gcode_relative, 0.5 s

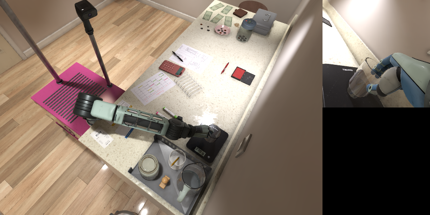R 1032 99 98, 37 32 -87, 69 54 49, 23, tips 13 22 105, 20 57 105, 5 57 106, -8 34 55, -18 33 50. Camera 1045 -367 1001, -29 44 -85, 83 56 1

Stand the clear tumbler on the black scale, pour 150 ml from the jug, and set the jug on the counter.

G91 G1 X-10.1 Y-14.4 Z45.3 A3.7 B3.2 C-1.8 S22.5
